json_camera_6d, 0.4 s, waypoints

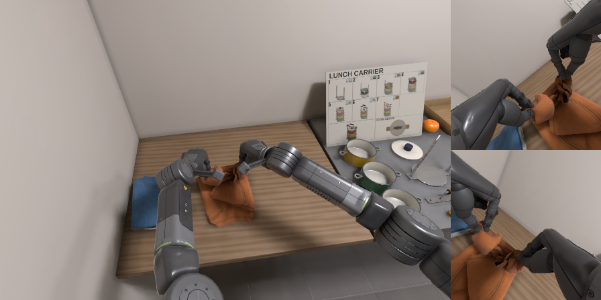R 61 48 858, -19 54 82, -37 -82 45, 0, tips 15 43 124, 24 46 124, 4 51 126, -10 43 56, -22 42 51. L -64 68 844, 18 48 86, -9 88 -47, 0, tips 16 -36 125, 24 -50 126, 8 -50 126, -10 -43 56, -22 -41 51. Base. Camera 764, -4 -72 -69
{"right": {"position": [0.061, 0.048, 0.858], "rotation": [-0.910, 0.221, -0.349, -0.369, -0.815, 0.446], "gripper": 0.000, "thumb": [0.015, 0.043, 0.124], "index": [0.024, 0.046, 0.124], "middle": [0.004, 0.051, 0.126], "ring": [-0.010, 0.043, 0.056], "little": [-0.022, 0.042, 0.051]}, "left": {"position": [-0.064, 0.068, 0.844], "rotation": [0.980, -0.011, -0.197, -0.085, 0.877, -0.472], "gripper": 0.000, "thumb": [0.016, -0.036, 0.125], "index": [0.024, -0.050, 0.126], "middle": [0.008, -0.050, 0.126], "ring": [-0.010, -0.043, 0.056], "little": [-0.022, -0.041, 0.051]}, "base": [0.000, 0.000, 0.000]}

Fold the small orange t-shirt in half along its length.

{"right": {"position": [0.060, 0.047, 0.859], "rotation": [-0.911, 0.221, -0.348, -0.368, -0.816, 0.445], "gripper": 0.000, "thumb": [0.017, 0.064, 0.116], "index": [0.021, 0.038, 0.121], "middle": [0.005, 0.039, 0.120], "ring": [-0.010, 0.043, 0.056], "little": [-0.022, 0.042, 0.051]}, "left": {"position": [-0.065, 0.067, 0.846], "rotation": [0.980, -0.010, -0.197, -0.085, 0.877, -0.472], "gripper": 0.000, "thumb": [0.018, -0.060, 0.116], "index": [0.021, -0.040, 0.122], "middle": [0.005, -0.041, 0.120], "ring": [-0.010, -0.042, 0.056], "little": [-0.021, -0.041, 0.051]}, "base": [-0.001, 0.000, 0.001]}
